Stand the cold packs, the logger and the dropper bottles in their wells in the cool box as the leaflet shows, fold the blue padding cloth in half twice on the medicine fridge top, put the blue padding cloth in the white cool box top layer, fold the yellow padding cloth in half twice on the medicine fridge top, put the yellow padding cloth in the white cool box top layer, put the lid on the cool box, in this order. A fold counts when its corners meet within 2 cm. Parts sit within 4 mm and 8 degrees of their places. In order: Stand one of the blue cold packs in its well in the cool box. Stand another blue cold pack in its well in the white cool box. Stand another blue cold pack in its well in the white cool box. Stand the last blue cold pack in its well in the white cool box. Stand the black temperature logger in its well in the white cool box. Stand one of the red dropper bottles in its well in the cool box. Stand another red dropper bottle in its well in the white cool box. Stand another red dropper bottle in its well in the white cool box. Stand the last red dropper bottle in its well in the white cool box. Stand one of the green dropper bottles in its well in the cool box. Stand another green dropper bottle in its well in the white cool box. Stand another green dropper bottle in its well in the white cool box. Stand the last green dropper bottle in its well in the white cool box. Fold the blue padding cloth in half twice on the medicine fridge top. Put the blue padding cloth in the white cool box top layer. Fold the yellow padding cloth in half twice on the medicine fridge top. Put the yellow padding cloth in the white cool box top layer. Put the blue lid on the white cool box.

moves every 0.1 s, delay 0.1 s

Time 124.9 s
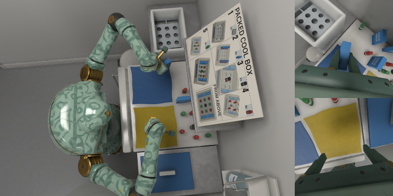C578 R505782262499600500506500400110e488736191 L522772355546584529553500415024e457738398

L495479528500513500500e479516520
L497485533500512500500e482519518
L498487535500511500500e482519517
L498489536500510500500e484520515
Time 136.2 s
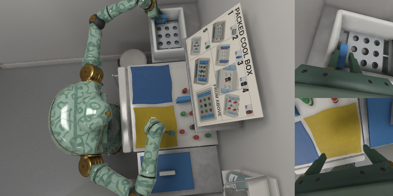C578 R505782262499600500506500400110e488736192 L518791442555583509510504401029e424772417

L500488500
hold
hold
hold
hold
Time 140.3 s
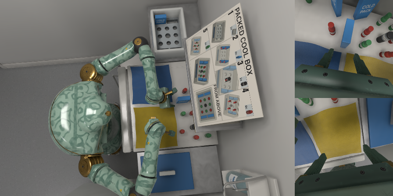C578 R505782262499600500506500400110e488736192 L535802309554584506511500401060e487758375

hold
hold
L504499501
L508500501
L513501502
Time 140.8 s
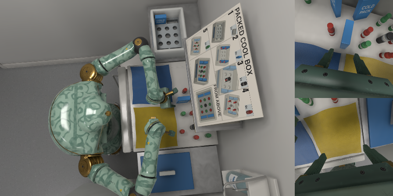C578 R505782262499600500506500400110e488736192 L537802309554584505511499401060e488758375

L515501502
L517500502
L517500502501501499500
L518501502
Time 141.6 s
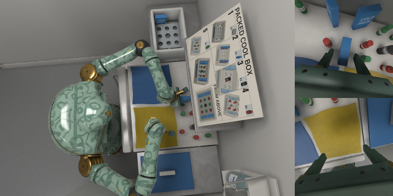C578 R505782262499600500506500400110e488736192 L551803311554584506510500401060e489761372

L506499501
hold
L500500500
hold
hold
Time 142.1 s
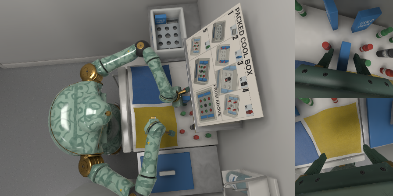C578 R505782262499600500506500400110e488736192 L553803311554584506510500401060e490762371

L500499500500500500460
L500499500500500500460
L499499500500500500460
L499499500500500500477
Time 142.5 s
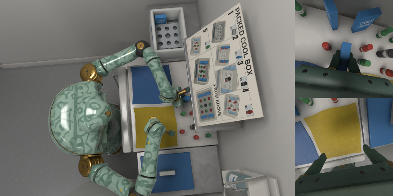C578 R505782262499600500506500400110e488736192 L553803311554584506510500401023e490762371

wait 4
L499499501
hold
hold
hold
L492493500
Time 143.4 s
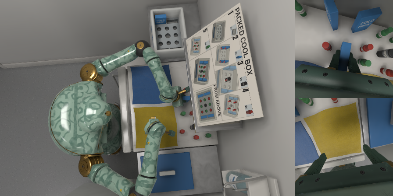C578 R505782262499600500506500400110e488736192 L553803311554584506510500401024e490762372

L485486500
L476479503
L470476507
L468475510
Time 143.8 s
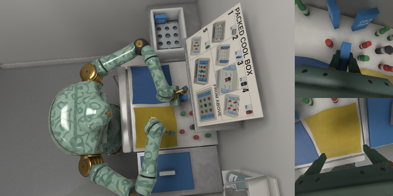C578 R505782262499600500506500400110e488736192 L548799312554584506510500400024e488758374

L469476511
L471475515
L475474520
L480473524
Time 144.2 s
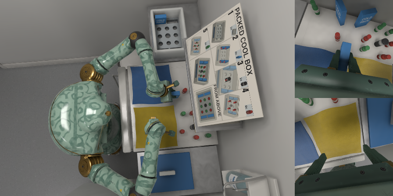C578 R505782262499600500506500400110e488736192 L535789316555584506510500400024e482752381

L485474527
L487474530
L489474531
L490474531
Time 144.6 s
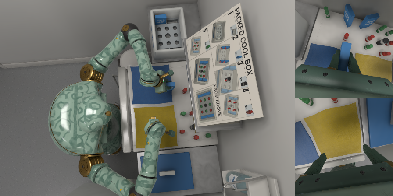C578 R505782262499600500506500400110e488736191 L528778327554584506510500400024e473748389

L490475531
L490476532
L491477533500500500500
L494479535
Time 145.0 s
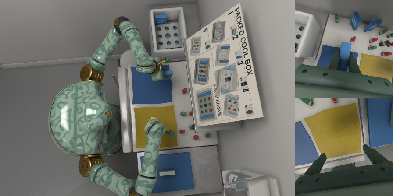C578 R505782262499600500506500400110e488736191 L524769339554584506510500400024e463746397

L496483537
L499488538499500500500
L501492539
L502494539
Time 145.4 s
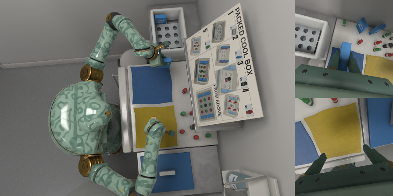C578 R505782262499600500506500400110e488736191 L522761356554584505510499400024e453747404

L503494539500500499500
L503494539499500499500
L504496539
L506498539
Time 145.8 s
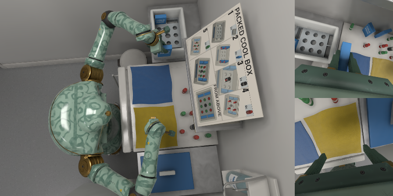C578 R505782262499600500506500400110e488736191 L523759372555584504509498400024e446752409

L508499539
L509501539
L510504537
L509512533
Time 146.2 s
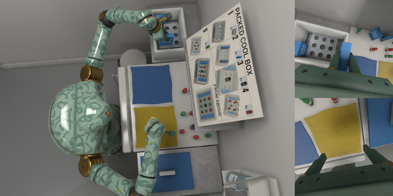C578 R505782262499600500506500400110e488736192 L526759389555584503509498400024e443755411

L507520526
L501529512
L496535499
L493537491499500500500
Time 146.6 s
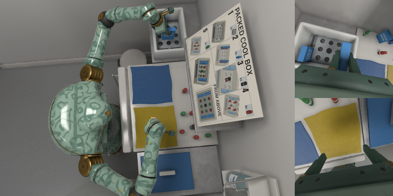C578 R505782262499600500506500400110e488736192 L528768400555584504510498400024e440760414

L492536489499500500500
L492532488
L492527488
L493519490
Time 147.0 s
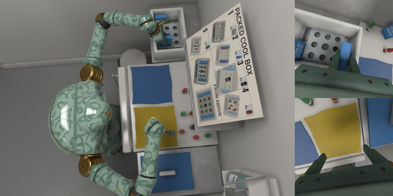C578 R505782262499600500506500400110e488736192 L526783396555583504510498401024e434767416

L495512493
L497505497
L498501499
hold
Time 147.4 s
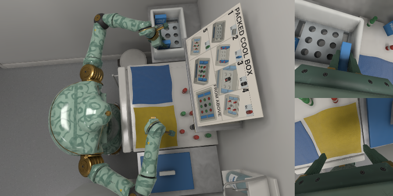C578 R505782262499600500506500400110e488736192 L524789393555583504510498401024e432769416

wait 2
L500500499
L500501499
L500502499
L499502500
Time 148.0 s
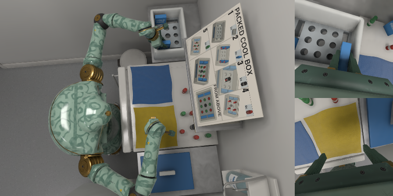C578 R505782262499600500506500400110e488736192 L524790393555584503510498401024e432769417

L499502500
L499502500
L499502500
L499502500
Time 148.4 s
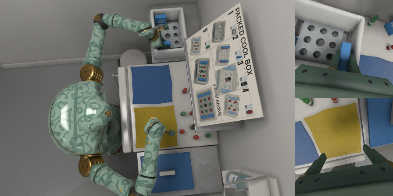C578 R505782262499600500506500400110e488736192 L524791393555584503510498401024e431769417

L500502500
L500502500
L499502500
L499503500
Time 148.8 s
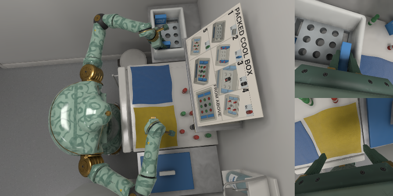C578 R505782262499600500506500400110e488736192 L524792393555584503510498401024e431770417

L499503500
L499502500
L499502500
L499502500
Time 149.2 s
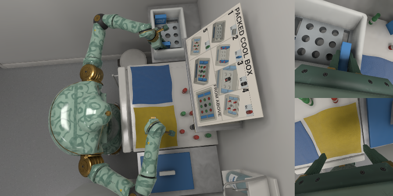C578 R505782262499600500506500400110e488736192 L524794393555584503510498401024e431770417

L499502500
L499503500
L499503500
L499502500
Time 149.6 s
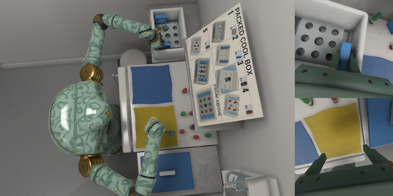C578 R505782262499600500506500400110e488736192 L524795393555583503510497401024e430771417

L500502500
L500503500
L499503500
L499502500
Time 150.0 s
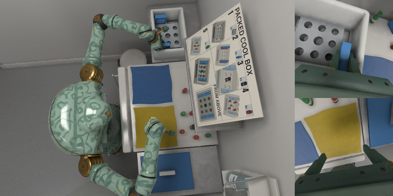C578 R505782262499600500506500400110e488736192 L524797393555584503510497401024e430771417

L499502500
L499502500
L499503500
L500502500
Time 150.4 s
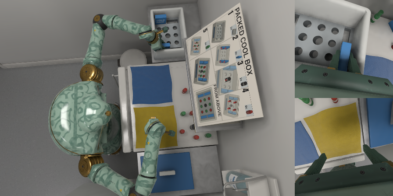C578 R505782262499600500506500400110e488736192 L524798393555584503510497401024e430771417

L500501500
L499499500
hold
hold
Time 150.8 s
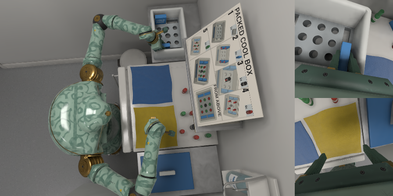C578 R505782262499600500506500400110e488736192 L524799393555584503510498401024e430771417

hold
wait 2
L500499500500500500510
L500499500500500500505
hold
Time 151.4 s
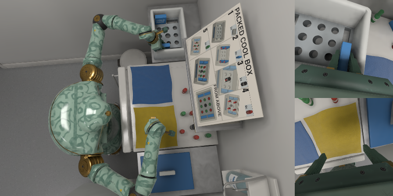C578 R505782262499600500506500400110e488736192 L524799393555583503510498401026e430771417

hold
hold
hold
L499497500
L499494500
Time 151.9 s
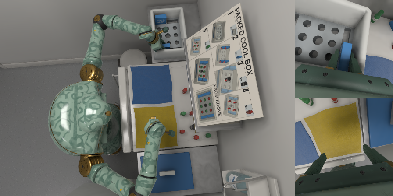C578 R505782262499600500506500400110e488736192 L524799393555583503510498401029e430771417

L499490500
L499488500
L500485500
L500483500
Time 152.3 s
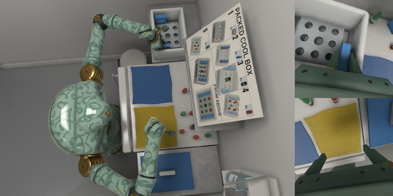C578 R505782262499600500506500400110e488736192 L524795393555583503510497401029e430771417

L499482500
L499482500
L499488499
hold
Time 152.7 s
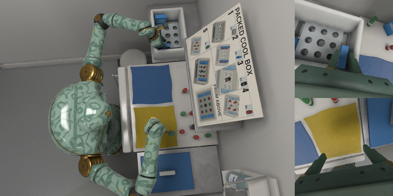C578 R505782262499600500506500400110e488736192 L524788393555583503510497401029e432769416

L500499500
hold
R499499500500500500460 L499498500
R496500500500500500460 L498490500
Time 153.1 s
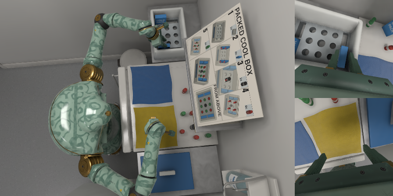C578 R505782262499600500506500400110e488736192 L524787393555584503510498401029e433769416

R491501499500500500460 L497482499
R487502499500500500480 L496479490501498500500
R484502499 L495482478501497500500
R483502499 L496489467501496499500
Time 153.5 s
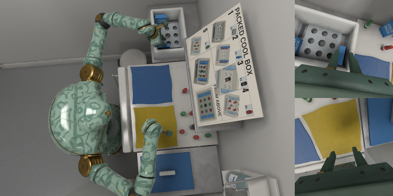C578 R501783262499600500506500400050e488736191 L523781390555583505511498401029e434767416

R482502499 L498496462501495499500
R482502499 L498500460501495499500
R483502498 L498501460501495499504
R483502499 L499503461501494499500e524486488
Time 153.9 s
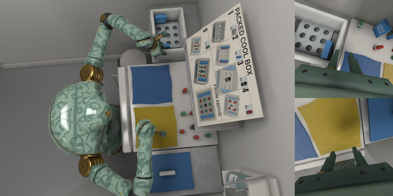C578 R494784261499600500506500400050e488737189 L523779374556582510518499402029e442763413

R483502499 L501505461501494499505
R484502499 L503508462501494500500
R486501499 L505511462501493500505
R490501500 L507512463500492499500
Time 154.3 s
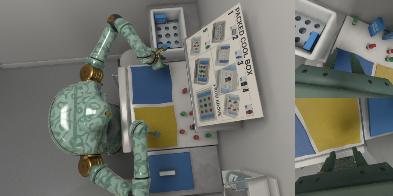C578 R487785260499600500506500400050e487737188 L524782358555582516527500404043e454758408

R493501500 L507513463500493499505
L507514464500493500500
L507514464500493500504
L507514464500493499500
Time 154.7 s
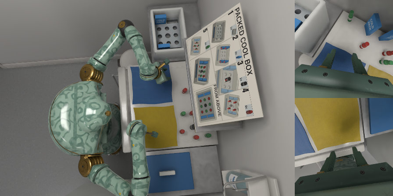C578 R485785260499600500506500400050e487737188 L528787343554581522538500407052e468754397

L508514464500492499500e528491463
L510513465500492499500e525489461
L514512466500493499500e521488461
L519512469500493500500e520493460
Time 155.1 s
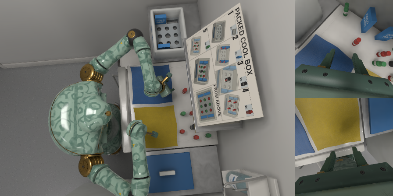C578 R485786260499600500506500400050e487737188 L532794328551581529548500413052e481751382

L524510473500492500500e518497461
L529509478500492500500e516500462
L534507482500493499500e512500466
L536506489499495499500
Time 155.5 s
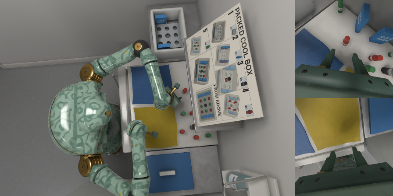C578 R485785260499600500506500400050e487737188 L543798317547581535559501419052e489749366

L538505495499496499500
L539504504
L539503509
R499499500 L535501512
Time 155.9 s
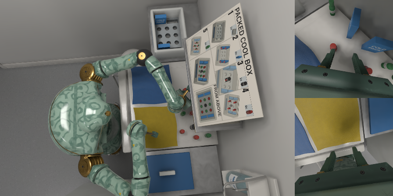C578 R485786260499600500506500400050e487737188 L560801316545581537563501422052e493752355

L530501511
L522500509
L514500507
L507499504
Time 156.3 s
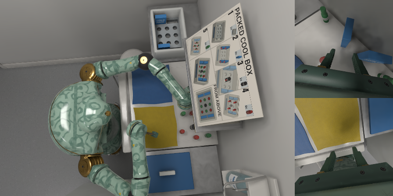C578 R485785260499600500506500400050e487737188 L570802320545581537563501422052e495756351

hold
hold
hold
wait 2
R499499500
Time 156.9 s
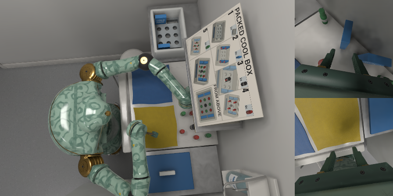C578 R485785260499600500506500400050e487737188 L572801321546581537562500422052e495756351

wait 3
L503499503
L506500506
L509501508
L512501510
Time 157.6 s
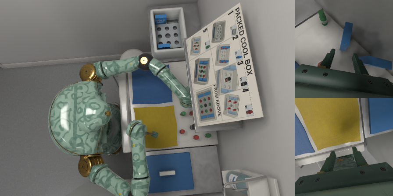C578 R485785260499600500506500400050e487737188 L573802322546581537562500422052e495757351

L513501511
L513502511
L513501511
L513501511
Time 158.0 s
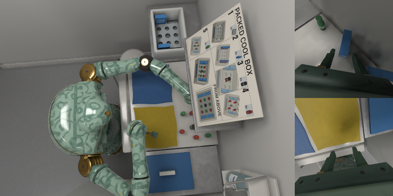C578 R485785260499600500506500400050e487737188 L580803328546581537563500422052e496759349

L512501510
L510501509500500500500
L507500507
L504500505
